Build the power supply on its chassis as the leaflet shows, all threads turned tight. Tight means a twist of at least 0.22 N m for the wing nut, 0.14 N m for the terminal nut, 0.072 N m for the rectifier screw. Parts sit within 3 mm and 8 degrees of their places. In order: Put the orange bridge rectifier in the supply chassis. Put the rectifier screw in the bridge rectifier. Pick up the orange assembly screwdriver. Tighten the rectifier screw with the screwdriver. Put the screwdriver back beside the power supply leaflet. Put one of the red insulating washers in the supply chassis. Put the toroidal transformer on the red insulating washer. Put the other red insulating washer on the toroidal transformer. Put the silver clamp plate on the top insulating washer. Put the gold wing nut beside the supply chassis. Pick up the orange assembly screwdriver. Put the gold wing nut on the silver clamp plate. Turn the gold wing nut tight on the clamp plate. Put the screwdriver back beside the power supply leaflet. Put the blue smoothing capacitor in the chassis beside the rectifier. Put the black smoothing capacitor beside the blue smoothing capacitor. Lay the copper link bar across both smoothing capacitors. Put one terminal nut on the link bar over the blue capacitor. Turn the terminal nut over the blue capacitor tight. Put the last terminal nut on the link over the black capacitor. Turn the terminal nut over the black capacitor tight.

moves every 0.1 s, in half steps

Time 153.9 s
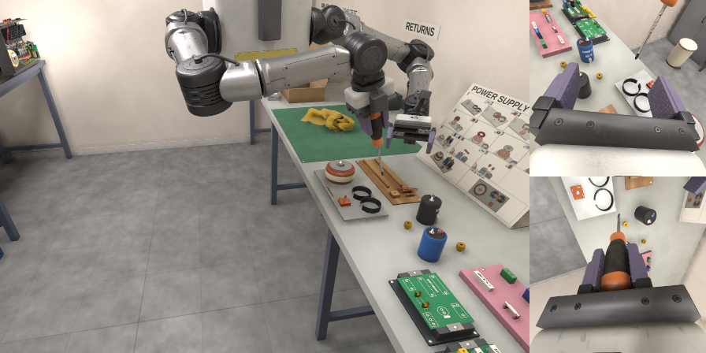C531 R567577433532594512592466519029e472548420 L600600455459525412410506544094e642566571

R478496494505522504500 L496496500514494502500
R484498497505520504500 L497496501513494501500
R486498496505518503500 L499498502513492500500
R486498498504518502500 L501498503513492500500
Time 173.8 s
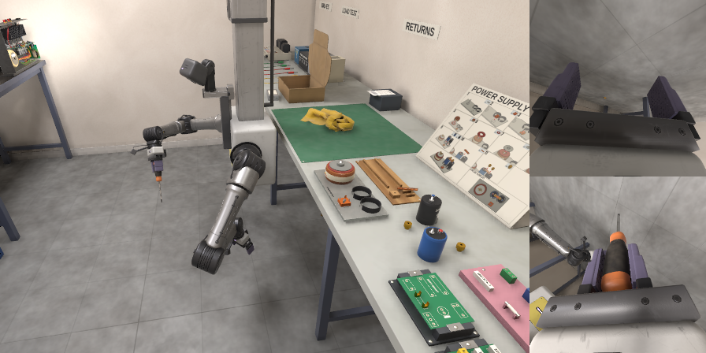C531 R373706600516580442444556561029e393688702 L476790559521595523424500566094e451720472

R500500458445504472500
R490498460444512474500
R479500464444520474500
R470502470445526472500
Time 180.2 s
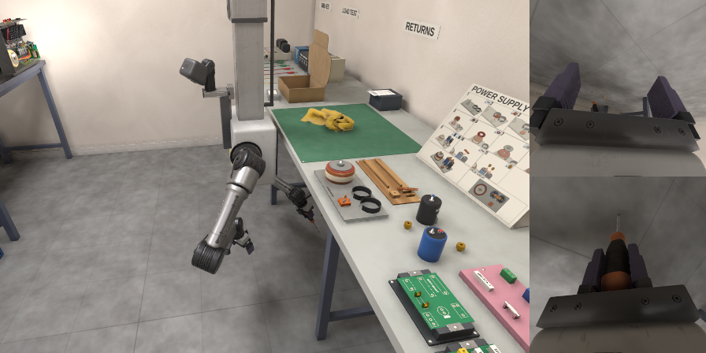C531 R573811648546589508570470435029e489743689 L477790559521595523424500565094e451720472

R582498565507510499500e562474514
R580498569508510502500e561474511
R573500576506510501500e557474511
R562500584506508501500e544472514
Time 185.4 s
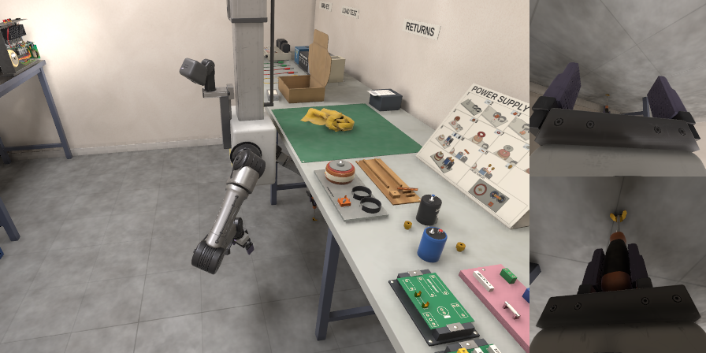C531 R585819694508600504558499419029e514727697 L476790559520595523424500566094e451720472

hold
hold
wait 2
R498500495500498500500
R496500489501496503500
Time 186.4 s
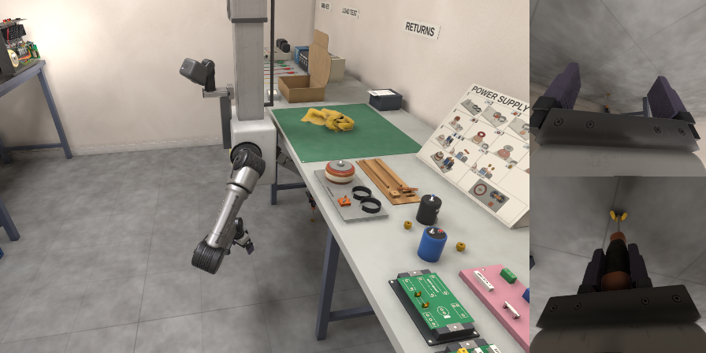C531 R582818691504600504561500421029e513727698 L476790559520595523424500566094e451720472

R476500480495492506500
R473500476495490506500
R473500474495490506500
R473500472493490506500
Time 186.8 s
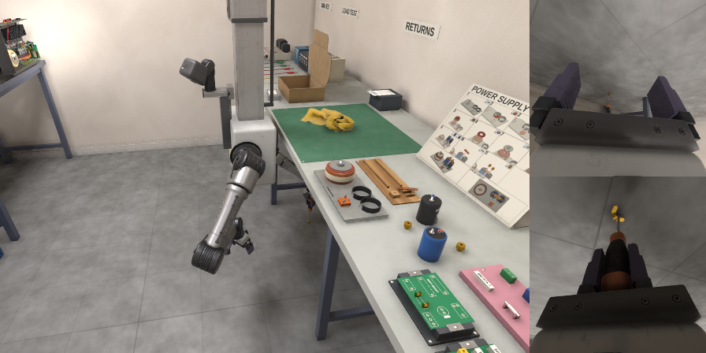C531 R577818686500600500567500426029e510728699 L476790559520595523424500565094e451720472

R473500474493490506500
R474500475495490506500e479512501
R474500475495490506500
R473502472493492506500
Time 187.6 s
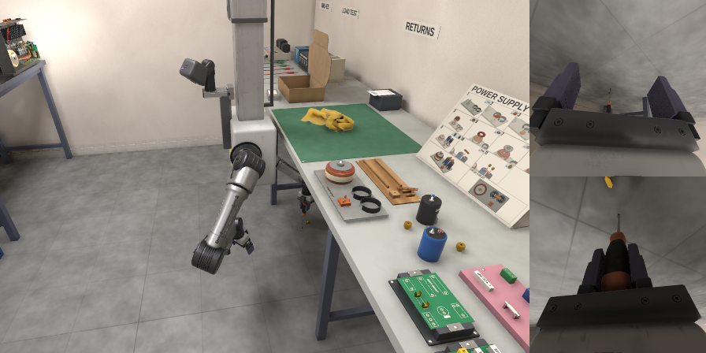C531 R566818675492599490576500435029e503731701 L476790559520595523424500565094e451720472

R473502468496494505500
R470500464
R469500463
R470500464
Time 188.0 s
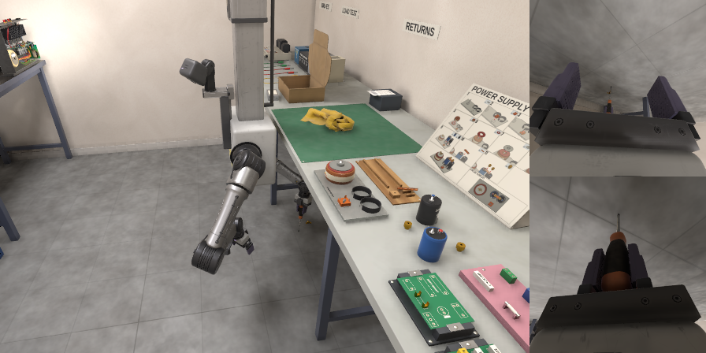C531 R560819667491599489578500437029e499733701 L476790559520595523424500565094e451720472

R470500461
R471498462e478512494
R470500461
R470500461
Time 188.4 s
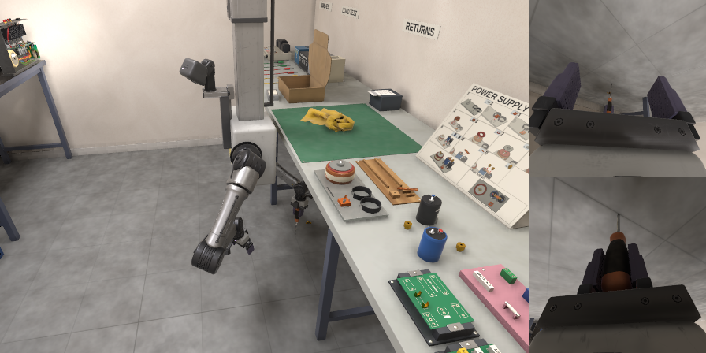C531 R554819660491599489578500437029e495735700 L476790559520595523424500565094e451720472

R470500461
R471500462
R475500468
R481498475
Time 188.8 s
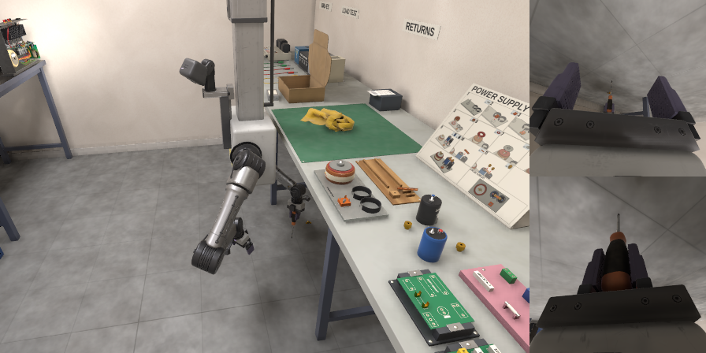C531 R548819653491599489578500437029e492736700 L476790559520595523424500566094e451720472

R486500482
R490500489
R494500490
R494500493
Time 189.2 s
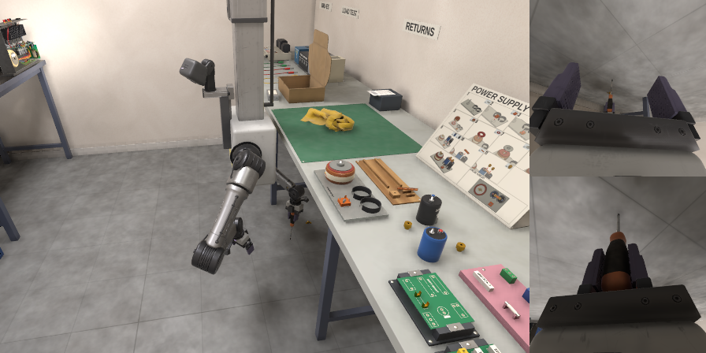C531 R546819650491599489578500437029e491737699 L476790559520595523424500566094e451720472

hold
hold
hold
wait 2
R505474504
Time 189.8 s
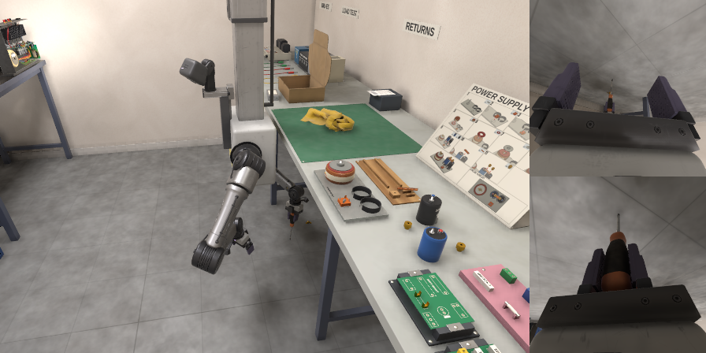C531 R546819650491599489578500437029e491737699 L476790559520595523424500566094e451720472

R512452512e499486522
R535454534502506496500e512482521
R556476555504514497500e525480516
R570490566504518495500
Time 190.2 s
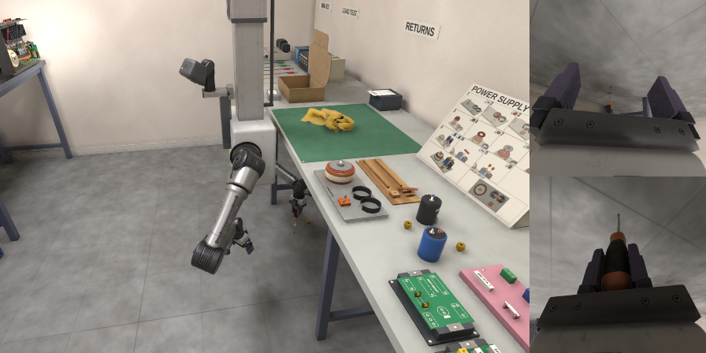C531 R554811658492599491573500432029e494733703 L476790559520595523424500566094e451720472

R574496568505522494500
R572500567506526492500
R570500568506526492500
R568500567506526492500e538482494
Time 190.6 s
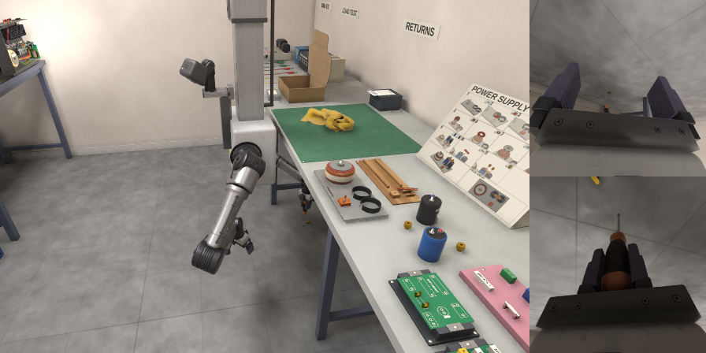C531 R569811671496600496560499420029e503729704 L476790559521595523424500565094e451720472

R570500568506524492500e541484488
R568500563507520494500e543486485
R560502555506514496500e542488482
R543508540504508497500
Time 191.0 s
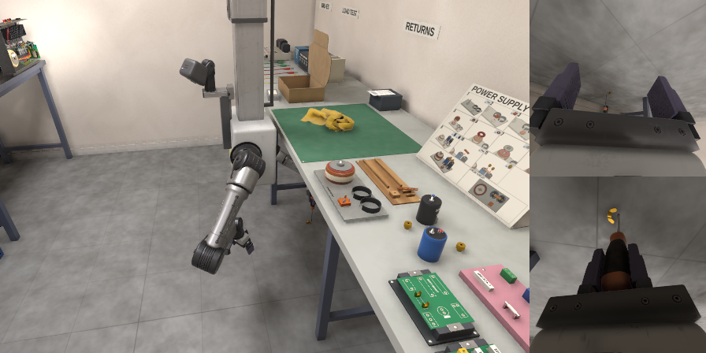C531 R582812684499600500549500413029e512726701 L477790559521595523424500566094e451720472

R524512524501504498500
R508510511
hold
hold
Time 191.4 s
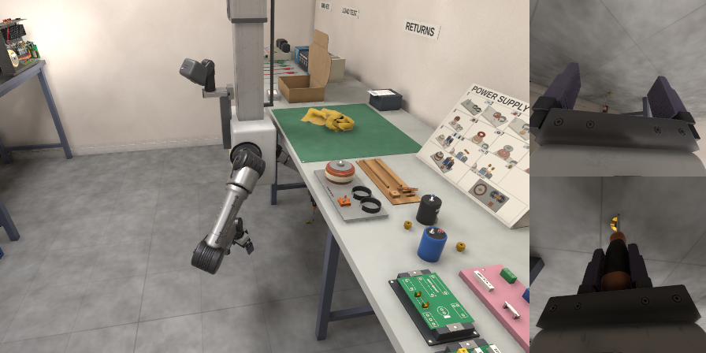C531 R584813686500600500548500413029e515726698 L476790559520595523424500565094e451720472

hold
hold
R487494509
R476494518
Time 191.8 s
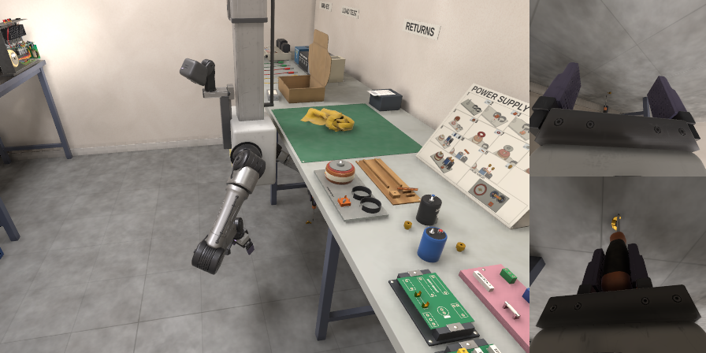C531 R583812687500600500548500413029e514725699 L477790559521595523424501565094e451720472

R473504520
R482518514
R493522506
R501520498
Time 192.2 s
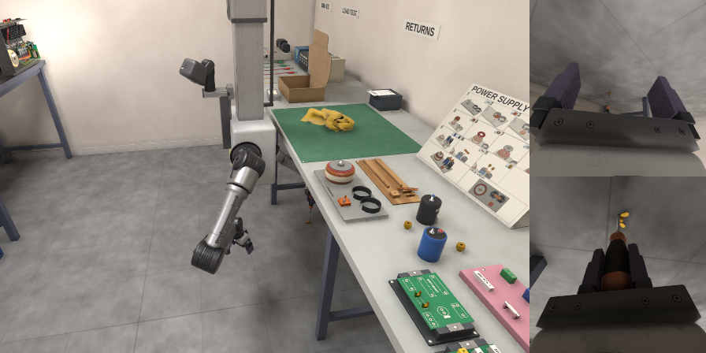C531 R579816690500600500549500413029e511726701 L476790559520595523424500565094e451720472

R504516497
R501516498
R496510500
R493504497
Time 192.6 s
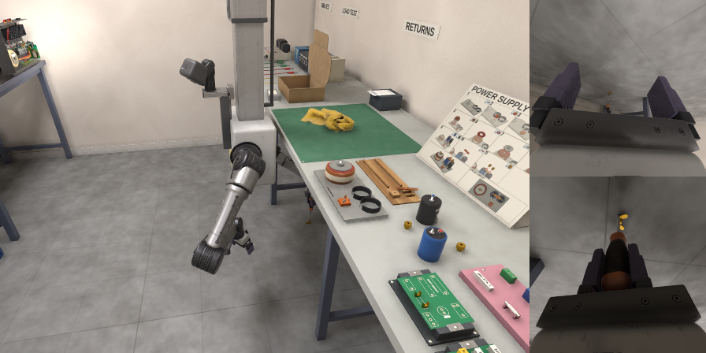C531 R579818689500600500549500413029e512727699 L476790559520595523424500566094e451720472

R492500494
R489498490
R487498490
R485500489
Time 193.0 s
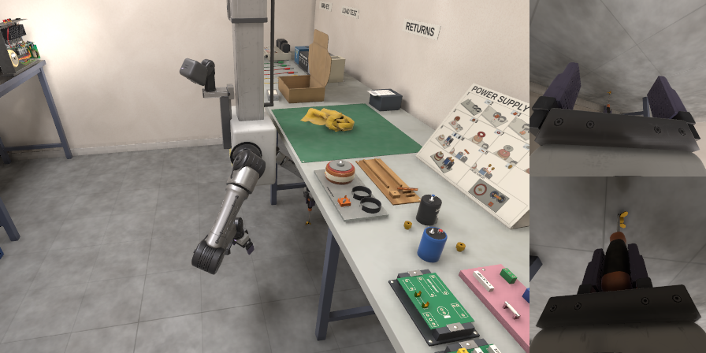C531 R577818687500600500549500413029e510727700 L477790559520595523424500566094e451720472

R485500489
R485500489
R487500490
R489500490
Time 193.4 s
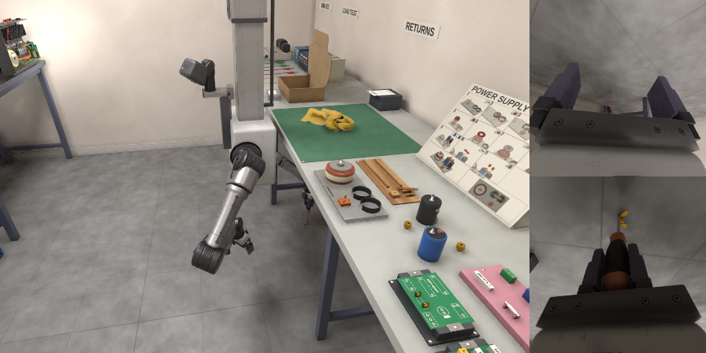C531 R574818685500600500549500413029e508728702 L476790559520595523424500566094e451720472

hold
hold
hold
hold
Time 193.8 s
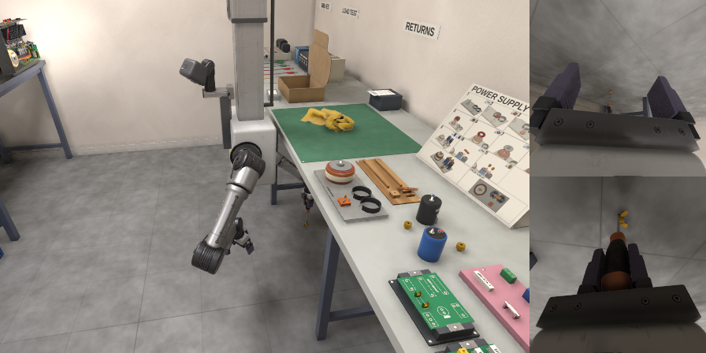C531 R573818684500600500549500413029e507728702 L476790559520595523424500565094e451720472

hold
hold
R500500496
R502498492
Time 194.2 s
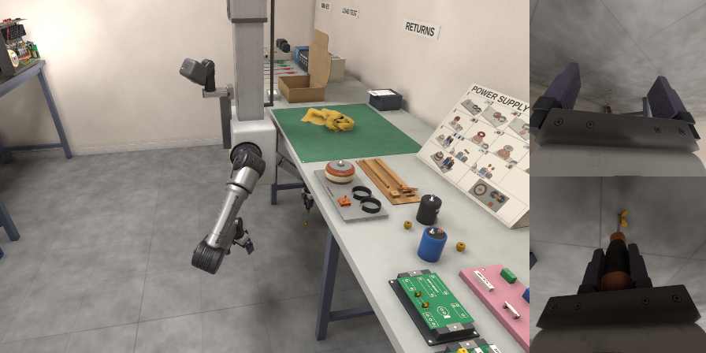C531 R574818684500600500549500413029e507728702 L476790559520595523424500565094e451720472

R501498487
R501500487
R500500487
R500500487e495508491
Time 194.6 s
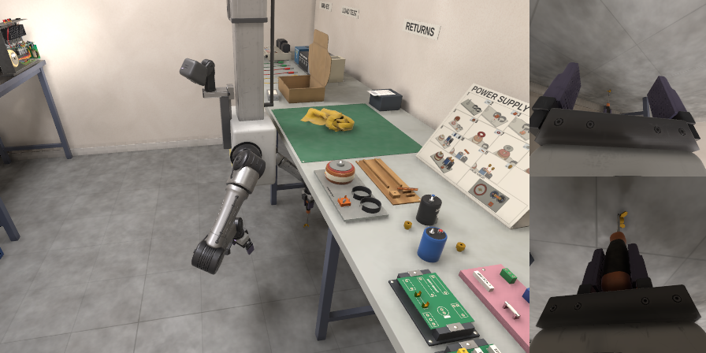C531 R574818681500600500549500413029e508728701 L476790559520595523424500566094e451720472

R498500486e494508493
R495500487
R494500489
R495500491
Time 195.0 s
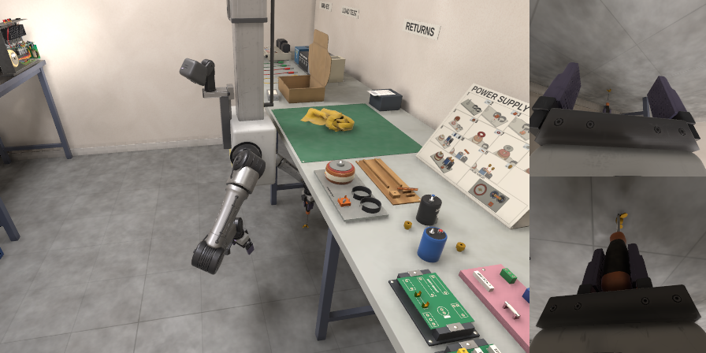C531 R573818679500600500549500413029e507729700 L476790559520595523424500566094e451720472

hold
hold
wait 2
R500498496
R498498490
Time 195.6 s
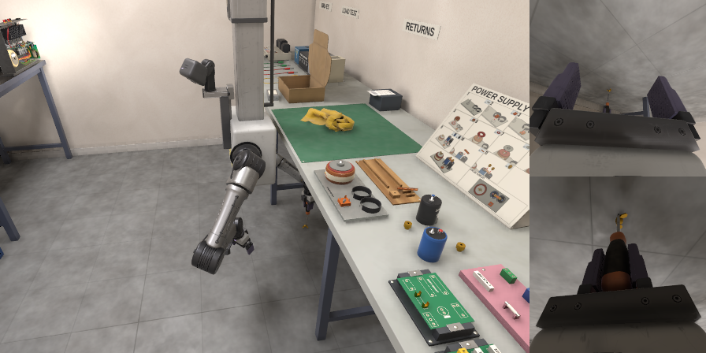C531 R573818678500600500549500413029e507729700 L476790559520595523424500566094e451720472

R495500487
R494500484
R494500484
R492500485
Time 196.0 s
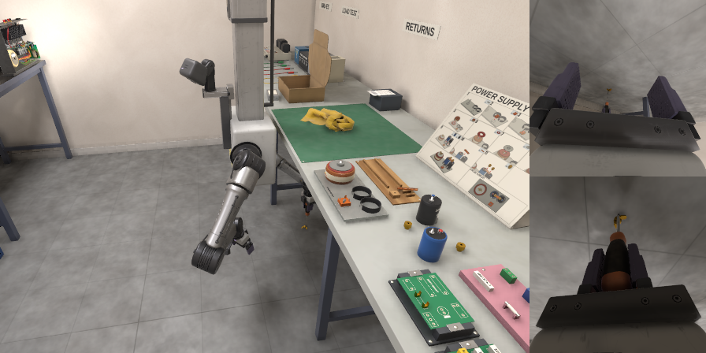C531 R572818675500600500549500413029e506730700 L476790559520595523424500565094e451720472

R491500487
R490498489
R491498491
R492500494
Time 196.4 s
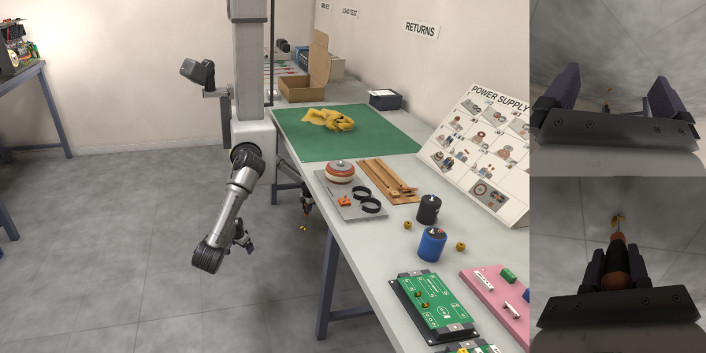C531 R570818673500600500549500413029e505730700 L476790559520595523424500565094e451720472

R495500496
hold
hold
hold
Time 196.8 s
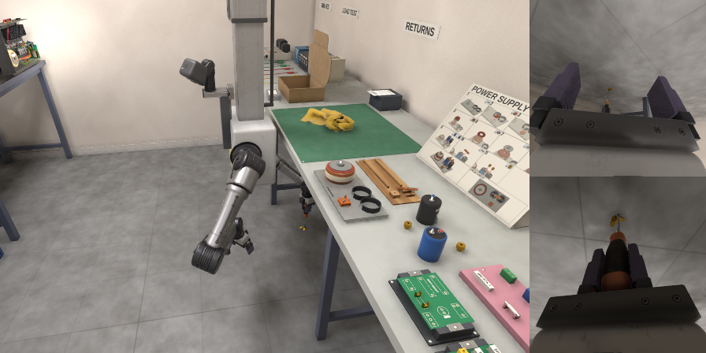C531 R569818672500600500549500413029e505730700 L476790559520595523424500566094e451720472

R496500498
R491500496
R486500493
R483500494
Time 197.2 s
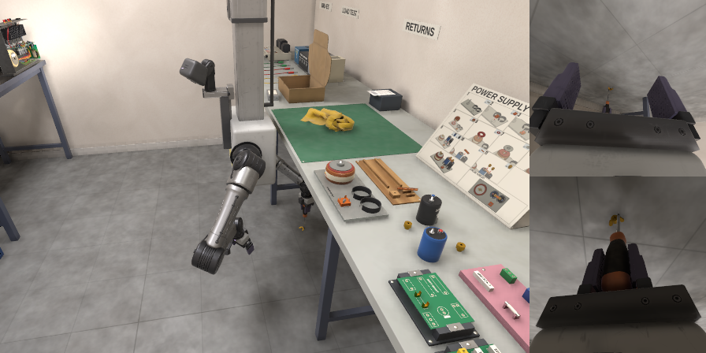C531 R567818671500600500549500413029e504730701 L476790559520595523424500565094e451720472

R481500493
R480500495
R482500496
R481498498
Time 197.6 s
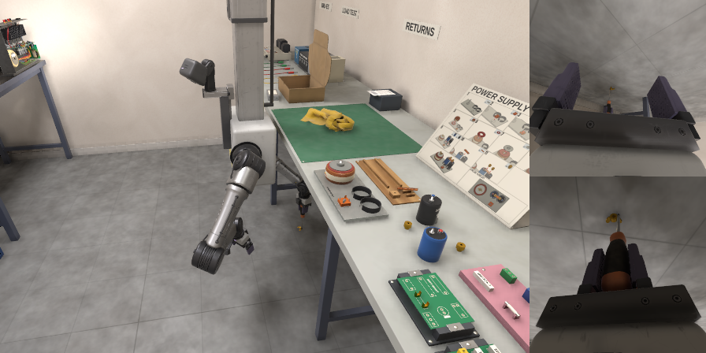C531 R563818670500600500549500413029e501731703 L476790559520595523424500566094e451720472

R481498498
R482500500
R484502501
R487500500e486504502
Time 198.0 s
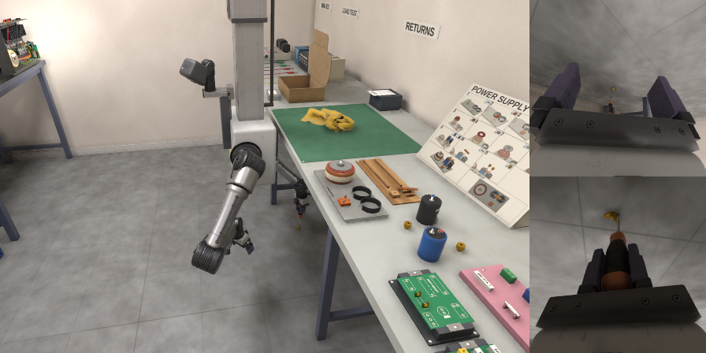C531 R560818670500600500548500413029e499730704 L476790559520595523424500565094e451720472

hold
hold
hold
hold
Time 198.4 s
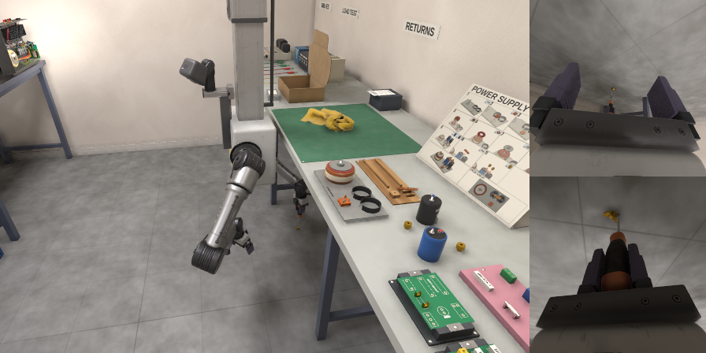C531 R559818670500600500549500413029e497731704 L476790559520595523424500565094e451720472

hold
R500482500
R498466499
R489462508
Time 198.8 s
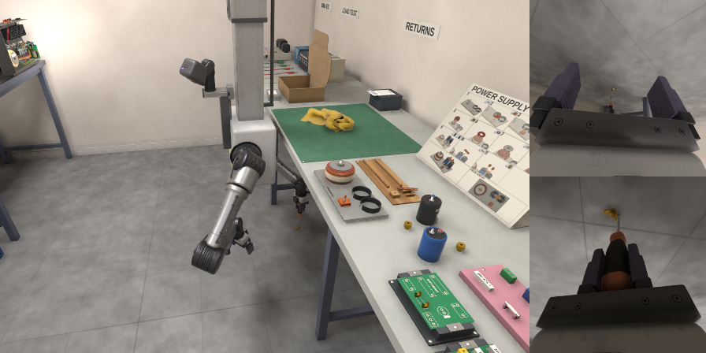C531 R559814670500600500549500413029e497730706 L476790559520595523424500566094e451720472

R479476517
R475500521
R476520518
R487530509
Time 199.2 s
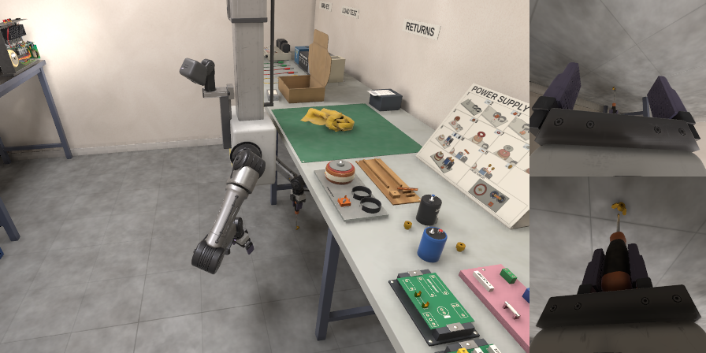C531 R554815674500600500549500413029e494728710 L476790559520595523424500565094e451720472

R497528501
R506516496
R510506498
R511498501
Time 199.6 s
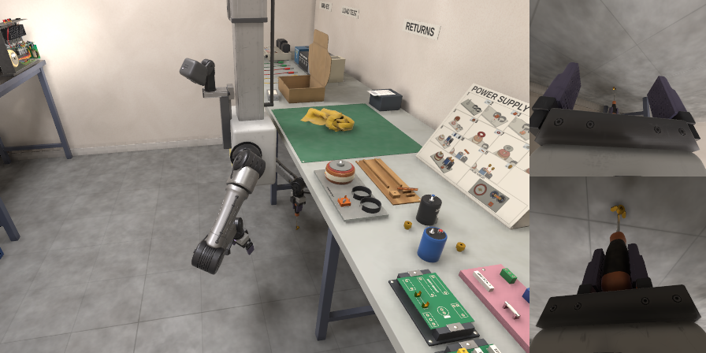C531 R555818674500600500549500413029e494729708 L477790559521595523424500566094e451720472

R511498501
R510500498
R506500496
R501496498
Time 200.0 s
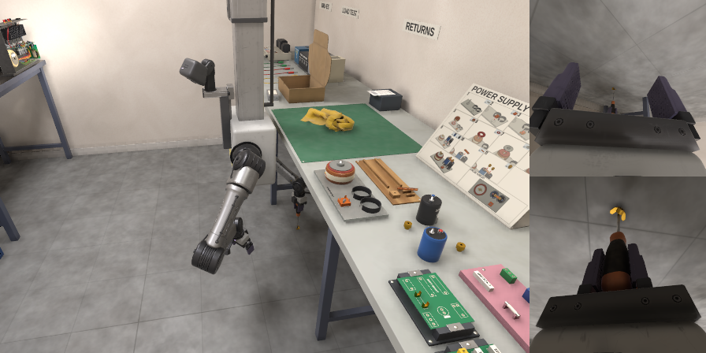C531 R557818673500600500549500413029e496729707 L476790559521595523424500566094e451720472

R495488502
R487472505e483492518
R481458507e476486527
R485468504
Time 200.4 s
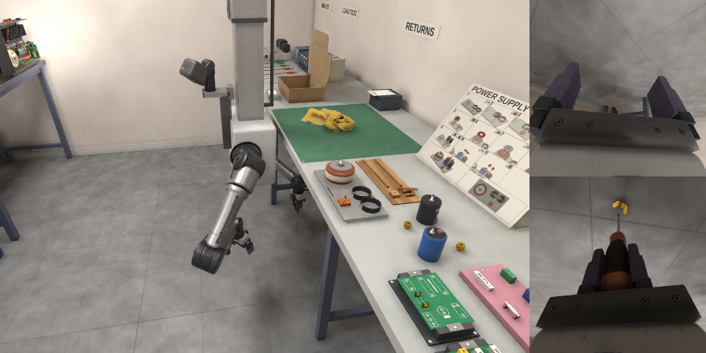C531 R554812674500600500549500413029e493727711 L476790559520595523424500565094e451720472

R495486502
R501498498
hold
hold
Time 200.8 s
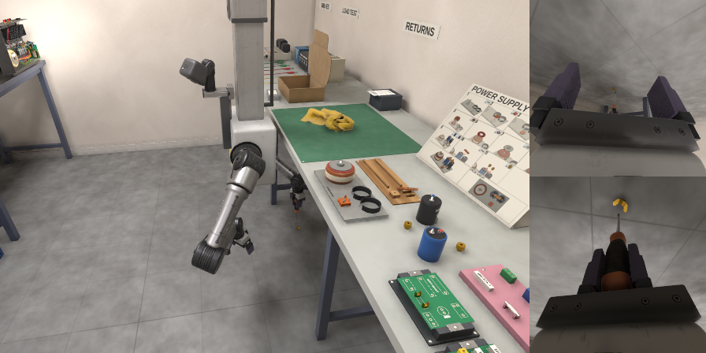C531 R554811674500600500549500413029e492727712 L477790559521595523424501565094e451720472

hold
hold
hold
R478498457500494496500 L509524504502506501460
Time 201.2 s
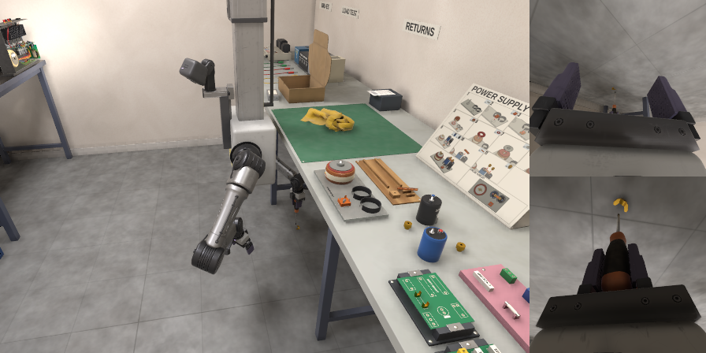C531 R554811674500600500549500413029e492727712 L476790559520595523425500566094e451720472

R455494413500486491500 L519548507501514503500
R437492384500480487500e457538473 L525562507501518503500e517534526
R436488382497474483500e453542464 L524560505501516503500e525534523
R434488378491468481500e444546458 L531558506501516503500e522532524
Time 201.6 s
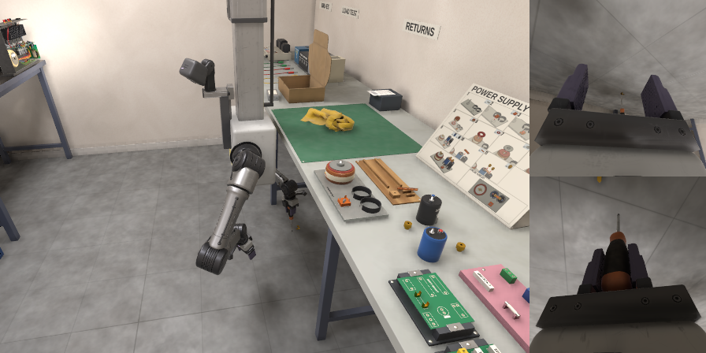C531 R541809651511599500562493422029e485733707 L482802561521595522433498574070e454726477

R431486384490462480500e436546452 L535558505501518503500
R412496397491454481500e415546447 L541560506500518500500e518532528
R390506411492448483500e395542442 L544560505500520500500e536534526
R369514427493446486500e379532443 L551562504500522500500e537536529
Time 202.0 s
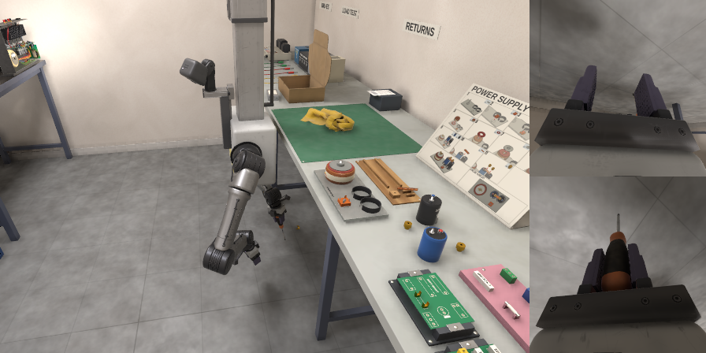C531 R522808630524597500582480447029e468742697 L491815562524595519444498583054e459733483

R361512439493444486500e372518444 L557564500500522500500e544536529
R358504444493444488500e368504447 L563560498498522499500e547532527
R355494443489446490500e368492447 L567554498499522497500
R355490432480460500500e383480458 L568546497499520497500e537526529
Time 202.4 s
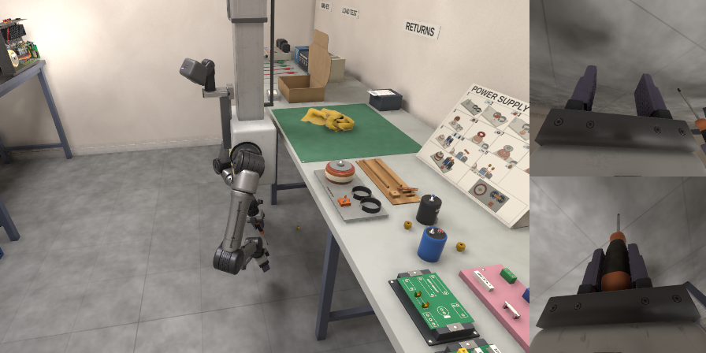C531 R492809619530595504594471483029e441744686 L504827562528595514458499591054e467739489

R350492420470476508500e400472473 L568542497499520497500e549522523
R348496415460492519500e425470491 L572540492500520496500e549522523
R344496413454502527500e443470504 L583540493501522494500e551520524
R345490421453506533500e456472513 L584536491501522494500e553518523
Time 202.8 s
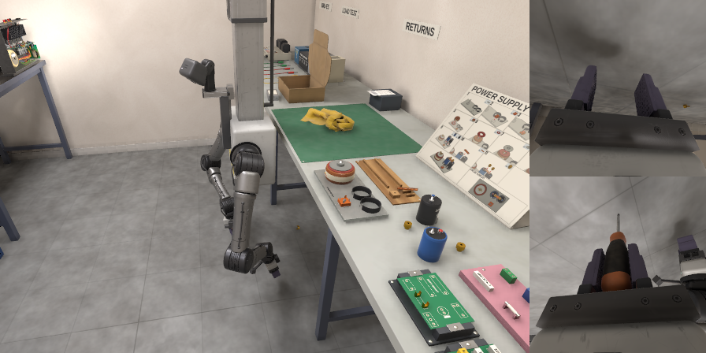C531 R460807601516596478598482495029e424738683 L519835560533594510472500596054e477744494

R342480428454508536500e464470516 L587530490498522495500
R333466437453506540500e467468522 L583524488498520495500e544514525
R324452442453502544500e470468526 L583520488499520493500e552510522
R319436453455498549500e471466528 L582518485500520491500e551508519
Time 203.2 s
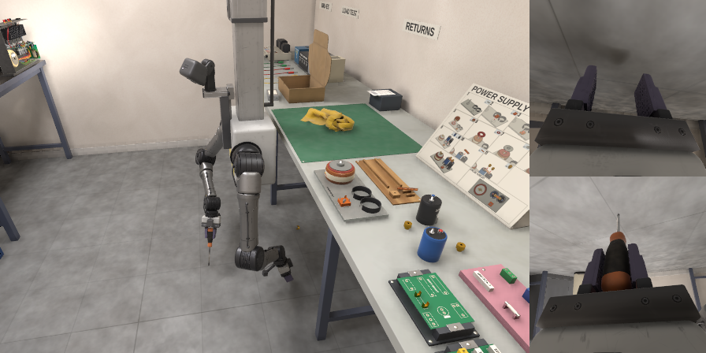C531 R426800588489585448599509495029e416731686 L537840558538592503486502599054e487747499

R325424464458496551500e477466529 L580514485500520491500e551506518
R330412475461494555500e480466533 L577508486502518492500e551502513
R339402484465492556500 L575504487502516492500e544502514
R350392496468488558500 L577502486502518492500
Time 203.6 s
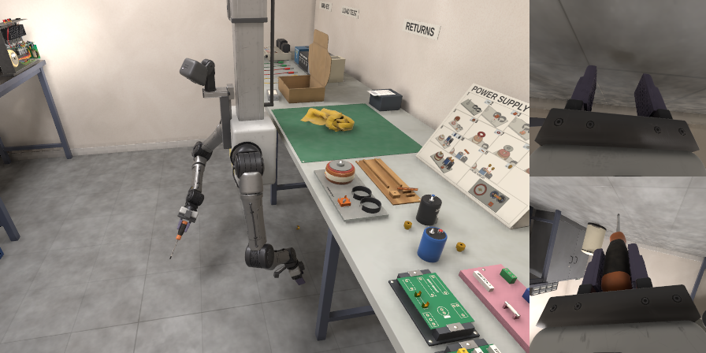C531 R392781583465559427589545493029e411724692 L553842554544590499499502600054e497748502

R356386505472486560500 L578500484500518491500e542500520
R364376516477484564500 L573498486500516491500e549496514
R376366524480480566500 L569494486502514492500
R398356525483474569500 L564494486502514492500
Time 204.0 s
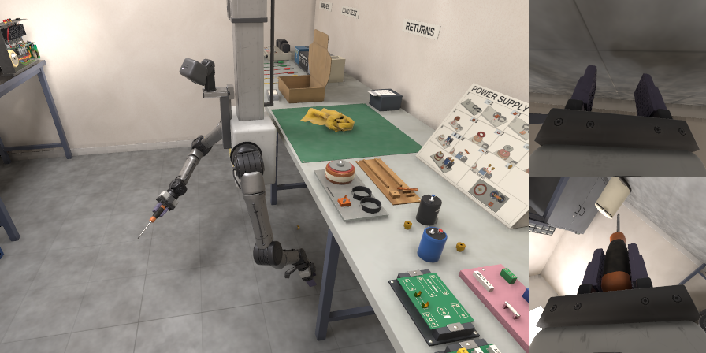C531 R365754586456528415562579494029e410718699 L568842551549587494511501599054e506748505

R421348518486468568500 L557492487502514492500
R470346497487454565500 L535496492
R519350478491440557500
R564368468500428551500
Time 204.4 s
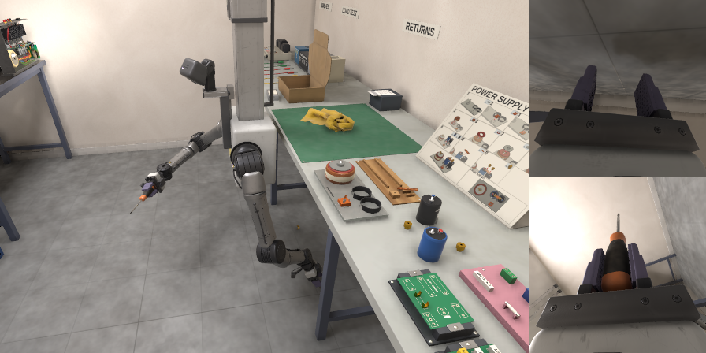C531 R361724585482506402522597502029e409713702 L574841550551586492516500599054e509747507

R586396472513424544500
R592428488528426540500
R583458506539434538500e443402500
R562480527551444537500
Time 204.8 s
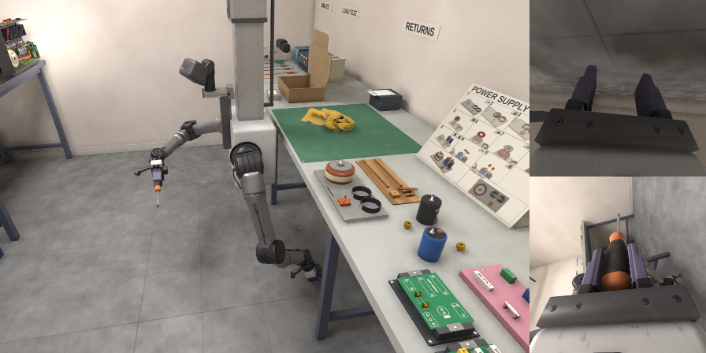C531 R379710584526529408486595526029e396695703 L574841550551586492516500599054e509748507

R545494541557454538500 L502498501
R520500551563468541500
R501502558565480541500
R479498563564492543500
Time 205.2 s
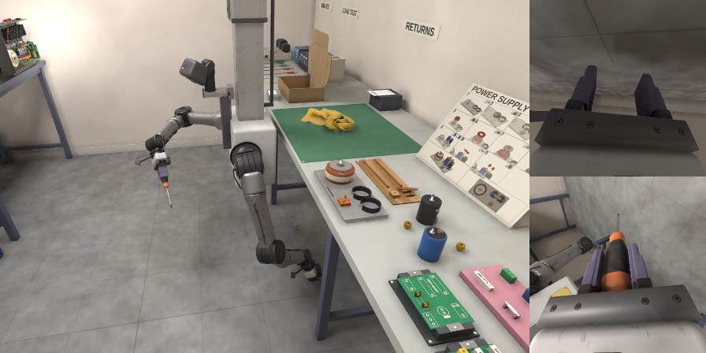C531 R382710595528573437454568557029e389674703 L574841550551586492516500599054e509748507

R466490568561500544500
R456480570557510544500
R452470570554516545500
R448460568548522544500
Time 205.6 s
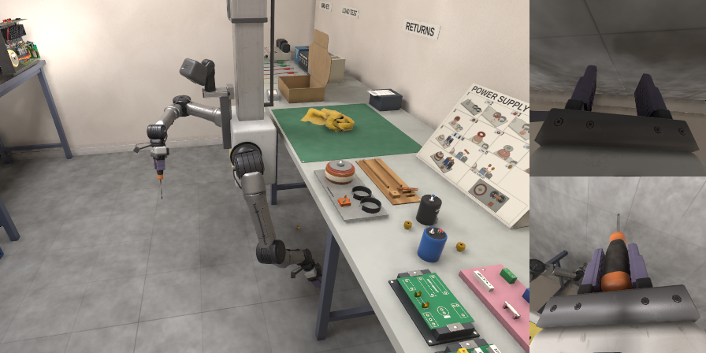C531 R373705609497595470444523580029e388658703 L574841550551586492516500599054e509748507

R451454563542524542500
R468468540525518527500
R489488515510508511500
hold
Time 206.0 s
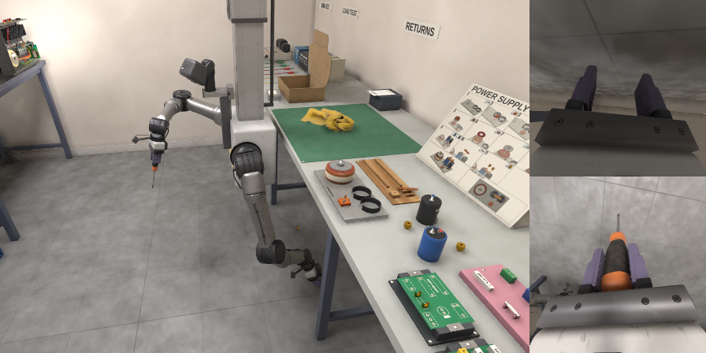C531 R367699616479597486450501587029e389650703 L574841550551586492516500599054e509748507

hold
hold
R500500500
B500498500
B500493500
